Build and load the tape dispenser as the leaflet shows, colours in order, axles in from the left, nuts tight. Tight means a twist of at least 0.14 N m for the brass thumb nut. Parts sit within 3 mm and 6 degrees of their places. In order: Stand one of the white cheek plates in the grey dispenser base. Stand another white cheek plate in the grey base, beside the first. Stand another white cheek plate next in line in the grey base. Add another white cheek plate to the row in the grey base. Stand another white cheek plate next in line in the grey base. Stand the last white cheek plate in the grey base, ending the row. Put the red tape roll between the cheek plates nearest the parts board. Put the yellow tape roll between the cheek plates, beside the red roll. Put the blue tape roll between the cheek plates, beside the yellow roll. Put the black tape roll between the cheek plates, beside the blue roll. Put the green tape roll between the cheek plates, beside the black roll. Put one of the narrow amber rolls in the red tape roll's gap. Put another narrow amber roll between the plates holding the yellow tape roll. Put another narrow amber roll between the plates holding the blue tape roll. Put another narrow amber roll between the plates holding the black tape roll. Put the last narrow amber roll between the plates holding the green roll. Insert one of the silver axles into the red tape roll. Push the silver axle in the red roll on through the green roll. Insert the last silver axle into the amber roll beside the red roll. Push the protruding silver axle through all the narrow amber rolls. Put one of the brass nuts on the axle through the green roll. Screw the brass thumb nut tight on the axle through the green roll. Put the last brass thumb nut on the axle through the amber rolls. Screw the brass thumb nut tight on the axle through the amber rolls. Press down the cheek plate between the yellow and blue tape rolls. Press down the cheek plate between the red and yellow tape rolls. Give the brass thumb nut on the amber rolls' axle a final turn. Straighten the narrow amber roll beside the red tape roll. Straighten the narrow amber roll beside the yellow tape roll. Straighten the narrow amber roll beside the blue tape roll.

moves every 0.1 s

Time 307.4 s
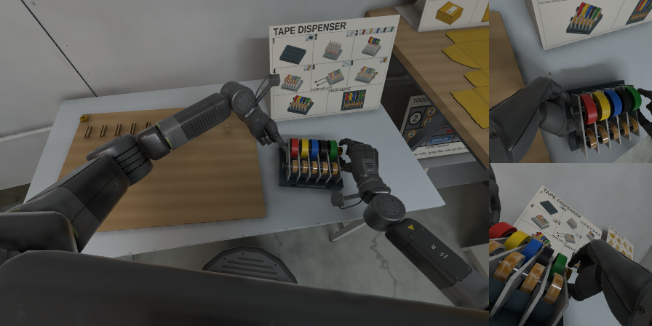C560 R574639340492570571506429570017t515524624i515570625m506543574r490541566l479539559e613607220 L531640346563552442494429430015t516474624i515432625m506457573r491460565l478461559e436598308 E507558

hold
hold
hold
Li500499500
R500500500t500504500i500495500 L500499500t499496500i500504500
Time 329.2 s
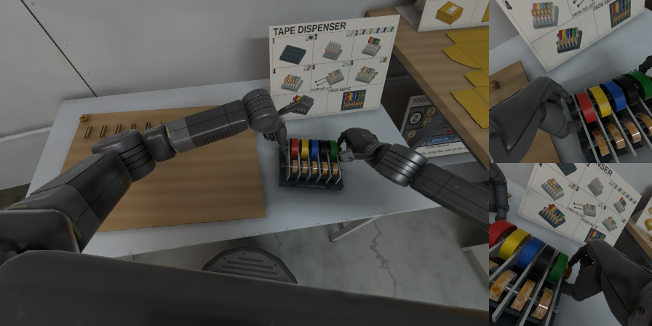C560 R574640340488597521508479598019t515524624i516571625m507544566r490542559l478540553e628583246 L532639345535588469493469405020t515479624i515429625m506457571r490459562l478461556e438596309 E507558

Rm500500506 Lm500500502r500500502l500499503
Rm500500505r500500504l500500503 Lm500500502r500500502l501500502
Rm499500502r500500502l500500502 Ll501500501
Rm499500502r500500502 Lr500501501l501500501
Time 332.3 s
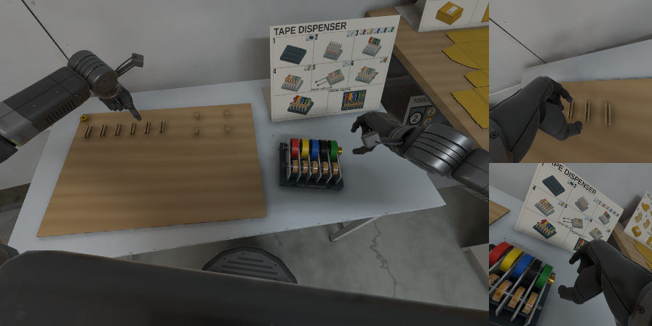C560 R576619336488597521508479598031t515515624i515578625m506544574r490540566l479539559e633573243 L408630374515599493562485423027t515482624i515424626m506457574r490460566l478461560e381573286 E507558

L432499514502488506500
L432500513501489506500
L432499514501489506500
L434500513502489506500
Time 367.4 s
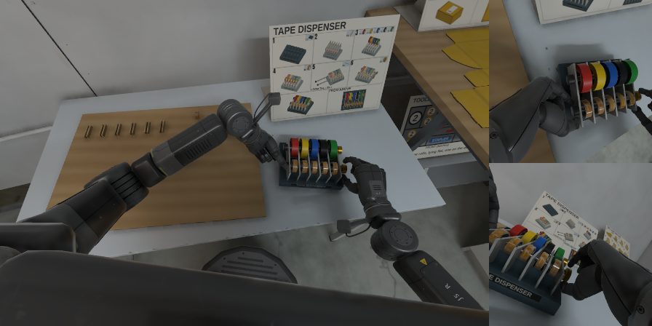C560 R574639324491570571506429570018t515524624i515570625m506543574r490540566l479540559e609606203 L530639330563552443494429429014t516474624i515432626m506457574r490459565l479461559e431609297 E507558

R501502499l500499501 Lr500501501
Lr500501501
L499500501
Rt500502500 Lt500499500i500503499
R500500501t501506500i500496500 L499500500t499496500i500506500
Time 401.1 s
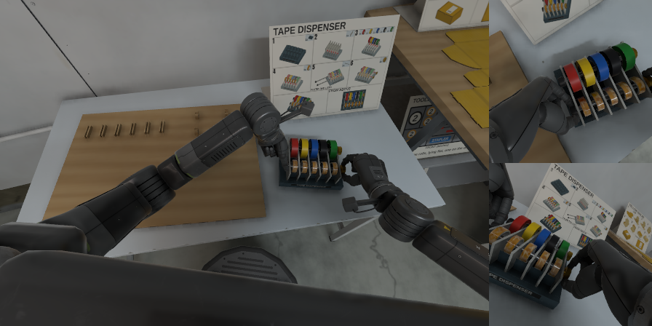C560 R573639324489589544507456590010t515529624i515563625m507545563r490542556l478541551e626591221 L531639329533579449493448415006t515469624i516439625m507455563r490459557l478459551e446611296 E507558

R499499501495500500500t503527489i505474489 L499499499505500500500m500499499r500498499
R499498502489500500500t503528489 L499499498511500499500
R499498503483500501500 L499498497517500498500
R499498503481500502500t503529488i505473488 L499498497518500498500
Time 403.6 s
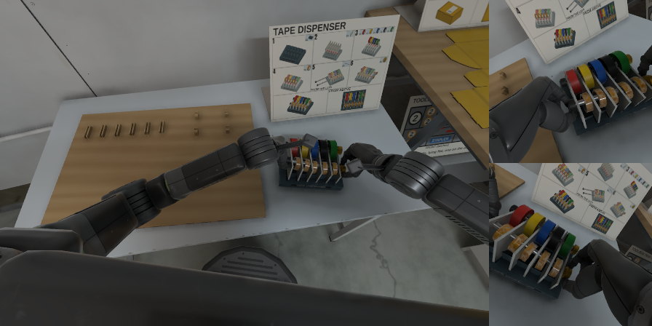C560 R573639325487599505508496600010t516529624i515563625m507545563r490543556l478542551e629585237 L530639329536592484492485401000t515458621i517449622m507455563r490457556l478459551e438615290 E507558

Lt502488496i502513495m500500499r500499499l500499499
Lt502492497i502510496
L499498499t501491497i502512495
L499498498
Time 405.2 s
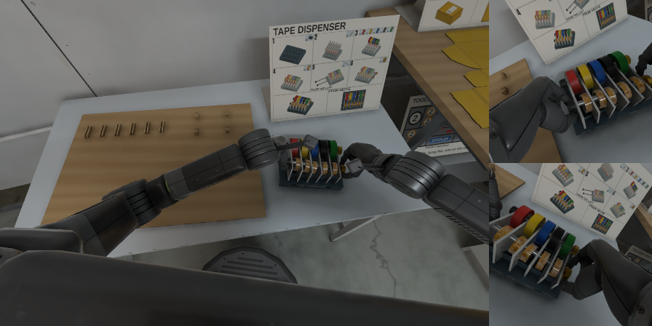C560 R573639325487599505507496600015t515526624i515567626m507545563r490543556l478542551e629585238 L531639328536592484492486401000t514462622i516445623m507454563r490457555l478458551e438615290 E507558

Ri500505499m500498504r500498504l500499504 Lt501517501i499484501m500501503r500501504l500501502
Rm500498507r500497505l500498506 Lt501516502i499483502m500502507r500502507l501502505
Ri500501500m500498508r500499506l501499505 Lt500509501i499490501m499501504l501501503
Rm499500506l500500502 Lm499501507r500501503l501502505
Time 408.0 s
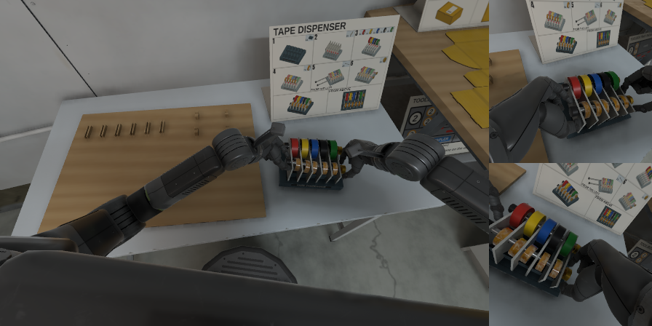C560 R573639325486599491508510599020t515523624i515572625m506543574r490540566l479540559e628585243 L531634329565573480492480402019t515477624i515428625m506457574r490459565l479461559e429619281 E507558

Ri500496500
Rt500504500i500496500 Lt500497500i500504500
Rt500503500i500496500 Lt500497500i500504500
Rt500503500i500496500 Lt500497500i500504500
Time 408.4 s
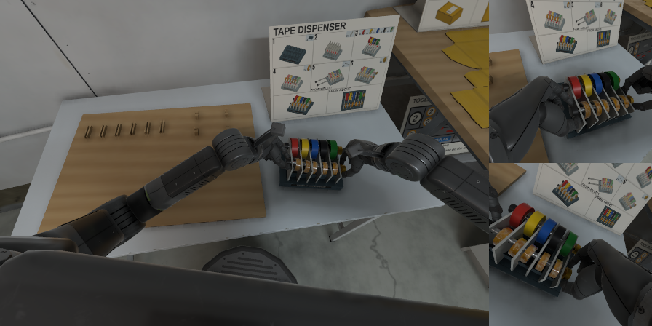C560 R573639325486599491508510599013t515527624i515567625m506543574r490540566l479540559e628585243 L531634329565573480492480402013t515473624i515433625m506457574r490459565l479461559e429619281 E507558

Rt500503500i500496500 Lt500497500i500505500
Rt500503500i500495500 Lt500497500i500505500
Ri500497499 Lt500497500i500505500
Rt500509498i501491497m500500498r500500498l500500498 Lt500501500i500502500
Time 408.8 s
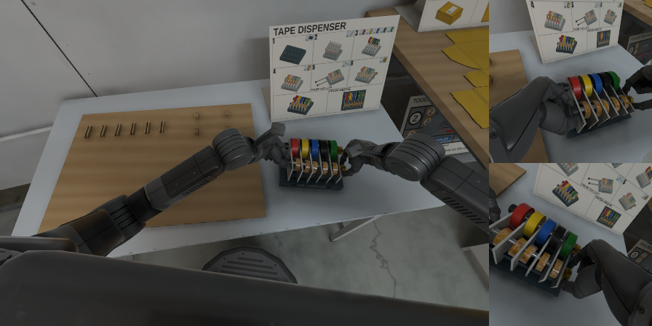C560 R573639325486599491508510599011t515528624i515565625m506543574r490540566l479540559e628585243 L531634329565573480492480402009t515470624i515436626m506457574r490459565l479461559e429619281 E507558

Rt501515496i502485495m500500497r500500497 Lt500495499i501507498m500500499l500500499
Rt501516495i502485495m500500497l500500497 Lt501488497i502513496m500500497r500500497l500500497
Rt501517495i502484495m500500497r500500497 Lt502483495i503517494l501500497
Rm500500497r500500497l501501498 Lt501489497i502511497m500500497r500500497
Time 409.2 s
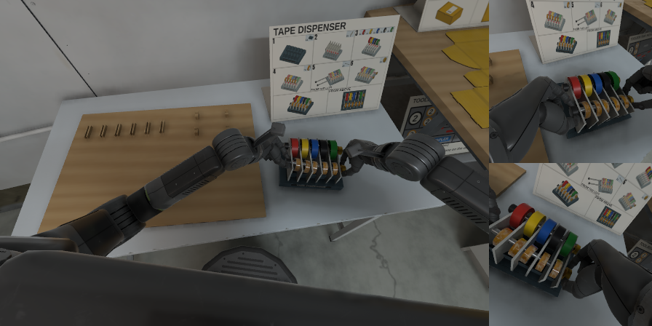C560 R573639325486599491508510599009t515529624i515564625m506543571r490540562l479540556e628585243 L531634329565573480492480402007t515469624i515438625m506457571r490459563l479461557e429619281 E507558

Ri503484495m500500497r500500497l501501498 Lt501494498i501506498m500500497r500500497l501499498
Rm500500497r500500497l500501498 Lm500500497l500500498
Lm500500497r500500497l500500498
Rm500500497r500501497l500500498 Lm500500497r500500497l500500498
hold
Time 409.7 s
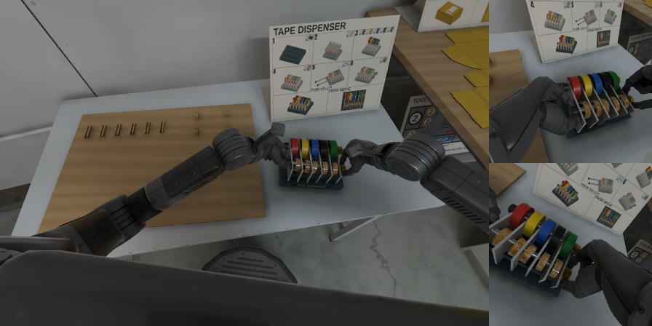C560 R573639325486599491508510599009t515529624i516564625m506544567r490540559l479541553e628585243 L531635329565573480492480402008t515470624i515437625m506457567r490460559l479460554e429619281 E507558

Rm500500497l500501498 Lm500500497r499499498l500499498
Rm500501498r499501499
R499498500 L499500500
R499496501 L500501501m500499499r500499499l500499499
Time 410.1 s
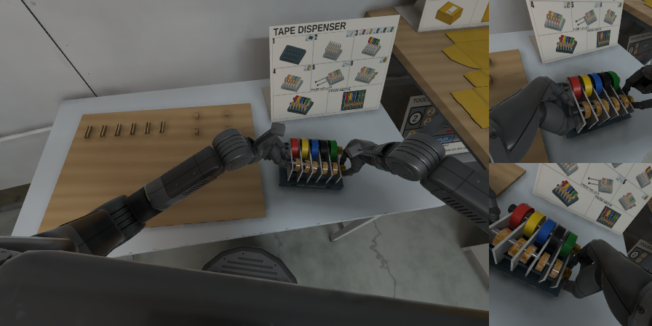C560 R573638325486599491508510599009t515530624i516564625m506544564r490542557l478542552e628585243 L531635329565573480492480402008t515470624i515438625m506457564r490459557l478459552e429619281 E507558

R499495502t502516495m500501499r500501499l500500499
R499495502 L499501501
R499495502 L499502501t502491498i501507498r500499499
R499495502 Lt502493499i501505499m500499499
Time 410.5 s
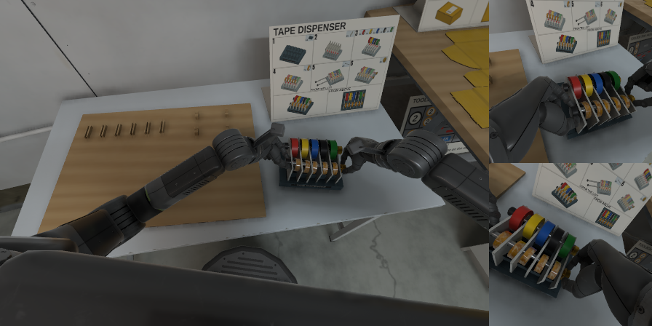C560 R573637326486599491508510599007t515531624i516562625m506545563r490542556l478542551e628585244 L531635330565573480492480402009t515471624i516438625m507456564r490458556l478459551e429619281 E507558

R499495502 L500502501t502492498i501505499
R499495502 L500502501t502489497i501507498
R499497503 L500502502t502487497i501508498
R500499503t501508498i500496499 L500502503t501485496i501509497
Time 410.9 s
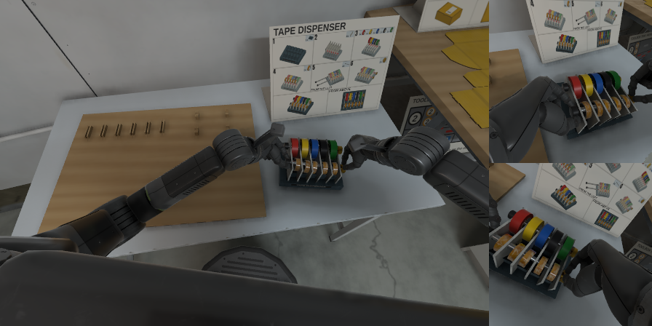C560 R573635327486599491508510599000t516537622i518552621m506545563r490542556l478542551e628585245 L531636330566573480492480402009t516471624i516439625m507455563r490457556l478459551e429619282 E507558

R500501504t500499500i499504502m500499502r500500501l501500501 L500502505t501484495i501511496
R500501505i499505502m500499503r500499503l501499503 L500501505t502482494i502512496
Rm500499504r500499503 L500501505t502483495
Rt500502500m500500503r500499503l500499503 Lt502482495
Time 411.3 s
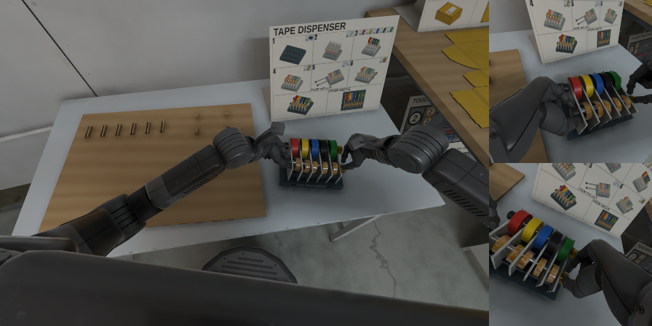C560 R573635328486599491508510599002t516533623i517556623m506544566r490541559l479541554e628585246 L531636331565573479491480402009t515472624i516441624m507455563r490457556l478459551e430619282 E507558

R500501501m500500503l500499502 L500502503i501509497
R500502501 L500503502
R500503501r500500501 L500504502
R500504500 L499505502
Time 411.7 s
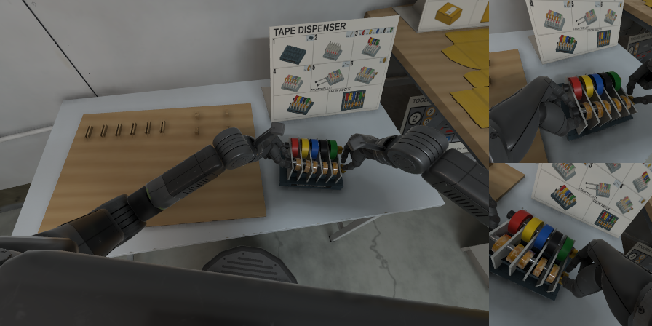C560 R573636328486599491508510599002t516533623i517557623m507544568r490541561l478540555e628585246 L531636331566573480491480402009t515472624i516441624m507455563r490457556l478459551e430619282 E507558

R500505500 L499507501
R500505500 L500508501
R500505500 L500506501
R499505500t500505499i500499500 L500502500t500494498i501506498
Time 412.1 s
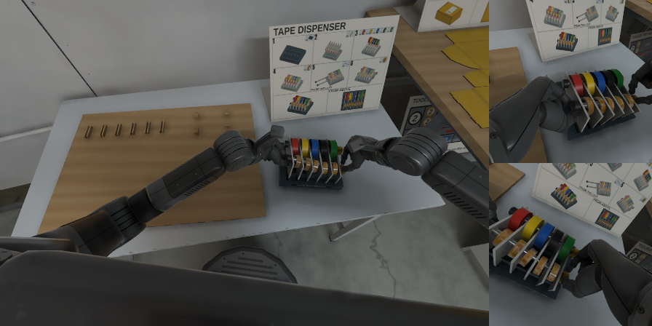C560 R573636327485599491508510599004t516532624i517557623m507544568r490541561l478540555e628585245 L531638331565573480492480402000t516459621i517447622m507455563r490457556l478459551e429619281 E507558

R499506498500500500500t500507498i500498499m500500499r500500499l501500499 L499502498t500498500i500503500
R499507496t500505499i499500500 L499503497t500503501i500498501
R500508496t500504499 L499503497t499509503i498492503m500502512r500502510l501502508
R500508497m500500501 L500502497i499496503
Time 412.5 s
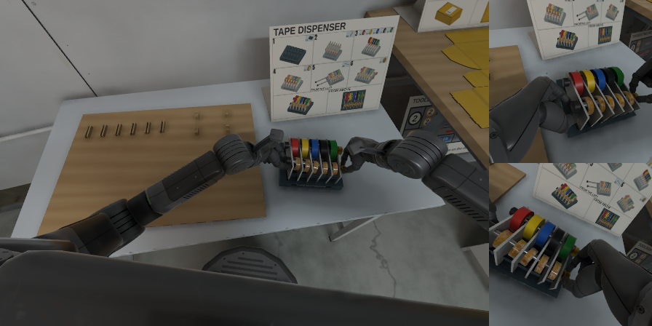C560 R573637326485599492508509599003t516532623i516557623m507544568r490541560l479540554e628585244 L531639329565573480492480402000t515465623i516444624m507457569r490459561l479460555e429620280 E507558

Ri500499500r500500501l500500501
Li500502501
R500507498t499503500 Li500505500
Li500505500
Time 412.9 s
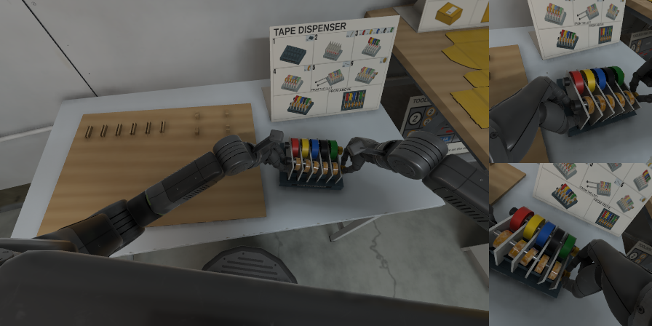C560 R573637326485599492508509599003t516532623i516557624m507544569r490541561l479540555e628585244 L531639329565573480492480402003t515469624i516445626m507457574r490459566l479461559e429620279 E507558

Lt500496499i500503499
Lt501489497i502509496m500500498r500500498l500500499
R500500501500500500500 L500500501500500500500t502484495i503515493m500500497r500500497l500500497
Lt502485495i503513493m500500497r500500497
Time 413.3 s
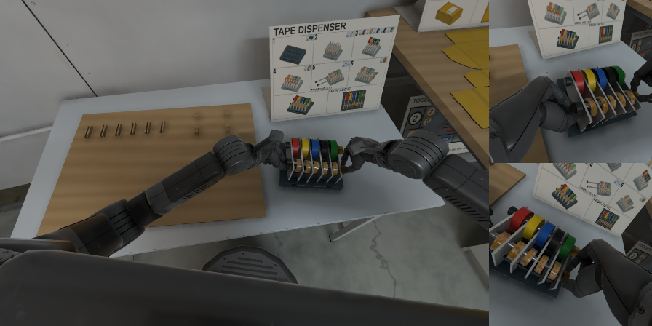C560 R573636326485599492508509599003t516532624i516557624m507544569r490541561l479540555e628585244 L531640329565573480492480402000t515462623i518451625m507457572r490459564l479461557e429620279 E507558

L500499500t501485495i502512493m500500497r500500497l501500497
Rt500505499i501497500 Li501514494m500500497r500500497l501499498
Li500513495m500500497r500500497l501499498
Li501514494m500500497r500500497l500500498
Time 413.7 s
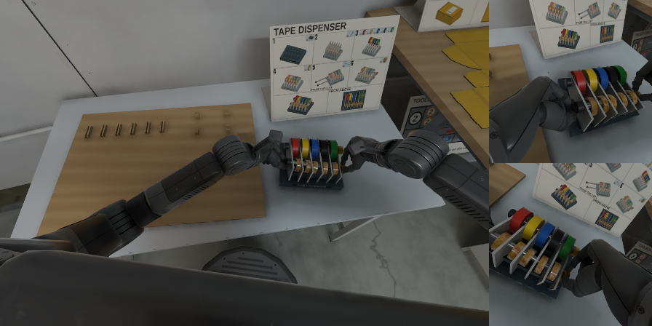C560 R573636326485599492508509599003t516533624i517557624m507544569r490541561l479540555e628585244 L530640329565573480492480402000t515459622i521451625m507457569r490459560l479460554e429620279 E507558

Ri500497499 Lm500500497l500500498
Lt502487496i501515494m500500497r500499497l500500498
Lm500500497l500499498
hold
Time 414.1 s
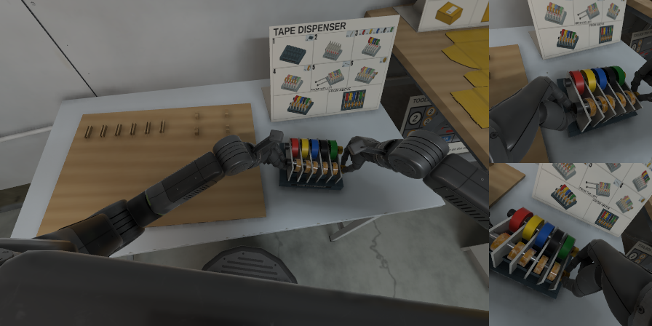C560 R573636326485599493508509599003t515533624i516557624m507544569r490541561l479540555e628585244 L531640329565573480492480402000t513460623i517451625m507457565r490459557l479459552e429620279 E507558

Lt503484495i503517493m500499498r500499499
Li503517492l500499499
Lm500499499r499499499
Lt504483494i503518492m500499499r499499499
hold
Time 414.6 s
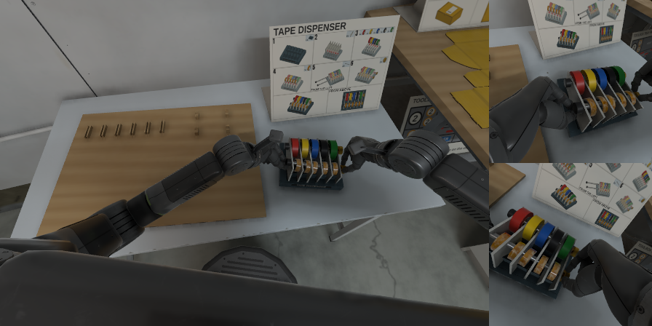C560 R573636326485599493508509599003t515533624i516557624m507544569r490541561l479540555e628585244 L531640329565573480492480402000t513459624i518451625m507455563r490458556l478458551e429620279 E507558

hold
hold
R499501499
hold
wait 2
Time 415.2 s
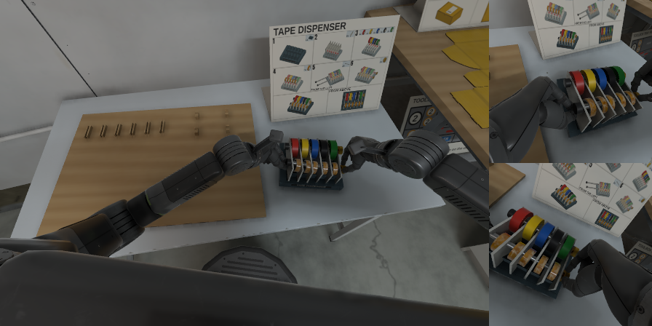C560 R573636326485599492508509599003t515533624i516557624m507544569r490541561l479540555e628585244 L531640329565573480492480402000t513459624i517451625m507455563r490457556l478458551e429620279 E507558

hold
hold
hold
hold
hold
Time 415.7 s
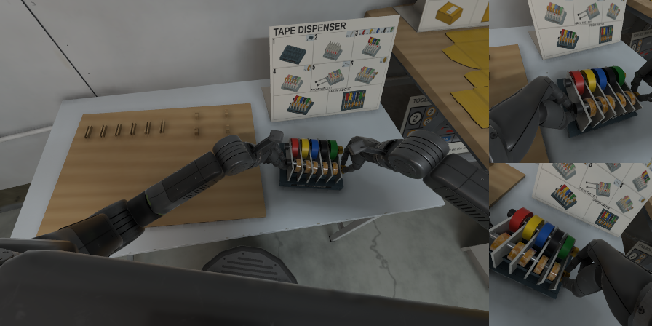C560 R573636326485599492508509599003t515533624i516557624m507544569r490541561l479540555e628585244 L531640329565573480492480402000t513459624i517451625m507455563r490457556l478458551e429620279 E507558

hold
hold
hold
hold
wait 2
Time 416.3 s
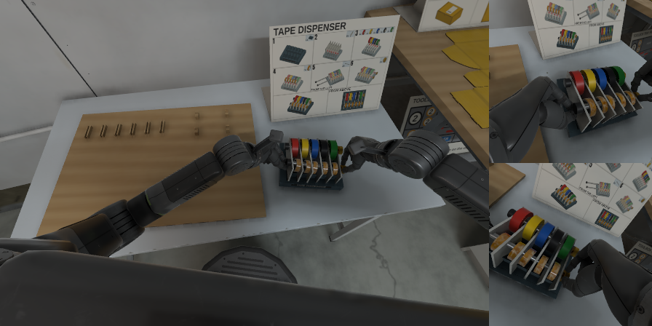C560 R573636326485599493508509599003t515533624i516557624m507544569r490541561l479540555e628585244 L531640329565573480492480402000t513459624i517451625m507455563r490457556l478458551e429620279 E507558

hold
hold
hold
hold
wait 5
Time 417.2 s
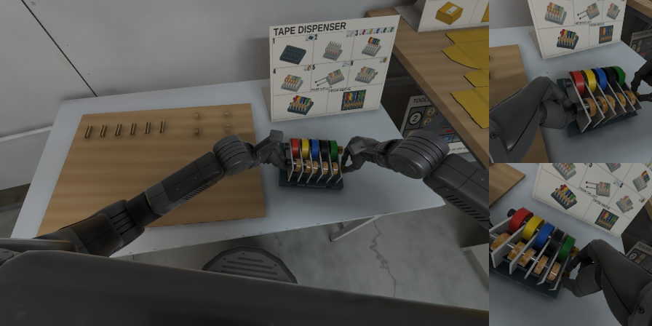C560 R573636326485599493508509599003t515533624i516557624m507544569r490541561l479540555e628585244 L531640329565573480492480402000t513459624i517451625m507455563r490457556l478458551e429620279 E507558

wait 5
Rt500504499
Rt500502500i500499500 Lt503489496i502511495m500501502r500500501l500501501
Rt500499500i500501500 Lt503504500i500494500m500501507r500501504l501501504
Rt500499500 Lt502517501i499486500m500501507r500502509l501502507
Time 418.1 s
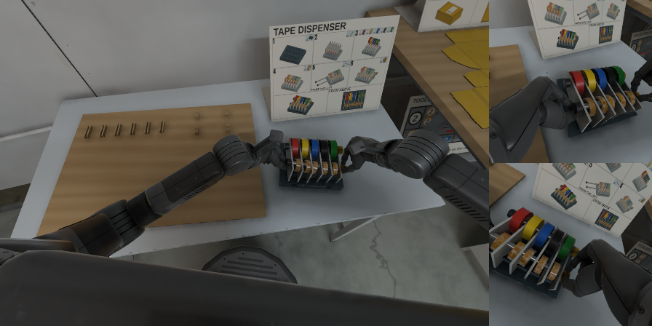C560 R573636326485599493508509599003t515532624i516557624m507544569r490541561l479540555e628585244 L531640329565573480492480402000t513460624i517449625m507456565r490458558l478459552e429620279 E507558

Rt500498500i500502500 Lt502519501i498478501m500500506r500502507l500501504
Rt500498500i500503500 Lt501516500i498478500m500500506
Rt500495500i499506500 Lt500507500i498482500m500501504r500500502l500500502
Rt500489500i499514501m500500502r500500502l500500502 Li499489499m500500502r500500502
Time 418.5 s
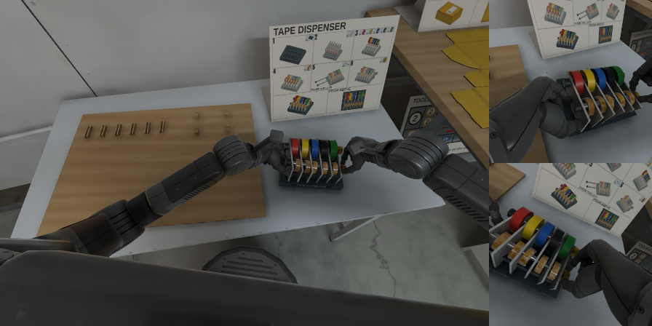C560 R573637326485599492508509599008t515529624i516560624m507544569r490541561l479540555e628585244 L531640329565573480492480402022t515479624i515426625m507456573r490460565l478460557e429620279 E507558

Rt500489500i499514501m500499503l500499502 Li500494500m500500501
Rt500494500i500508501m500499504r500500502l500499503 Li501502500
Rt500499500i500502500r500500502l500500502 Li501506501l501501501
Rt500502500m500500502r500500502 Lt501495499i501503500
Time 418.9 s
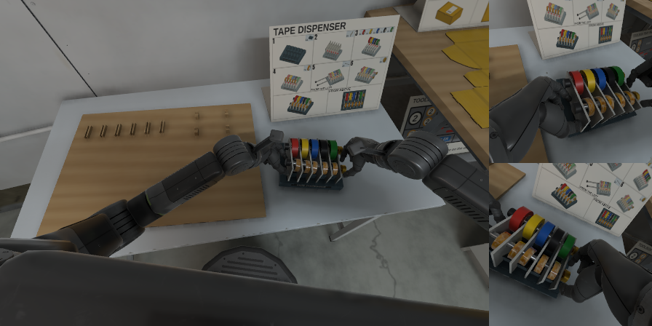C560 R573637326485599492508509599023t515520624i515573625m507543573r490541564l478539558e628585243 L531640329565573480492480402024t514479625i515423625m507456574r490460566l478460559e429620279 E507558

Rr500500502l501500501 Lt501489498i501508499m500500497r500500498l501500499
Lt502483496i502514497r500500497l501500497
Rr500499501 Lt501486497i501514498m500500497
Rm500500501 Lt499510502i499497502m500500502r500500501l500500502
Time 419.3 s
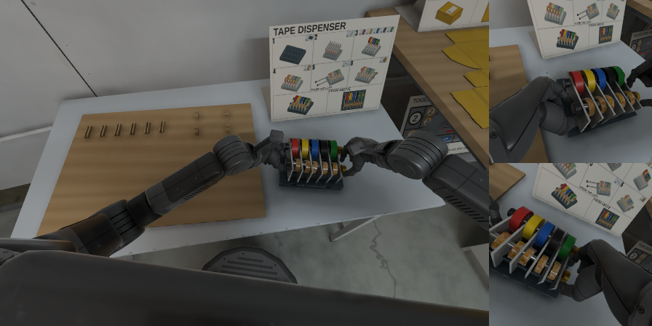C560 R573637326485599492508509599021t515521624i515572625m507543574r490541566l479539559e628585243 L531640329565573480492480402003t516465622i516436623m507456571r490460564l479461557e429620279 E507558

Lt499516503i498490503l500500502
Lt499516502i498488502r500500502
Lt500505501i499492501l500500501
R500497500
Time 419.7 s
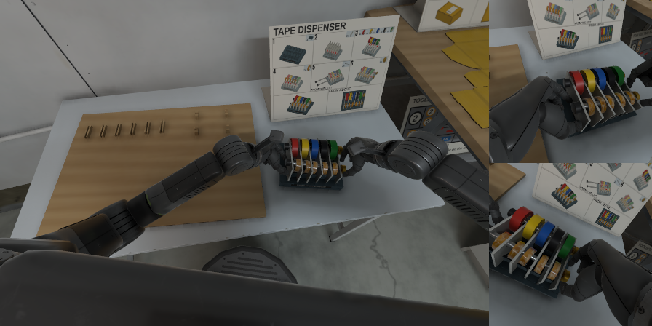C560 R573637326485599492508509599021t515521624i515572625m507543574r490540566l479539559e628585243 L531640329565573480492480402024t515480624i514425626m507456574r490460566l479461559e429620279 E507558

R500494500 Lt500498500i500498500
R500489501 L499499500
R501486501 Li501501500
R501487501 L497497501i501502500
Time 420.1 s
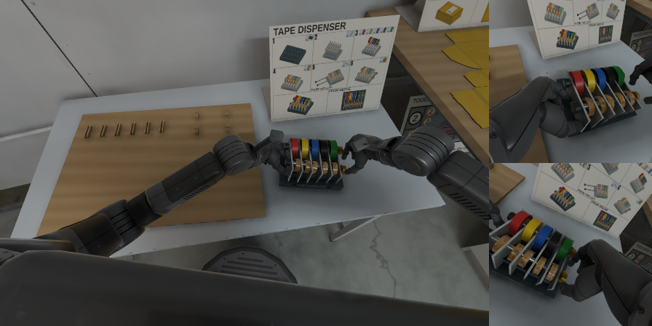C560 R574633326485599492508509599021t515521624i515572625m507543574r490540566l479539559e629584244 L531640329565573480492480402024t515479625i514424626m507456574r490460566l479461560e429620279 E507558

R500490500 L494493502
R500494500 L489488503i500503500
L484484504
R499499500 L485485504
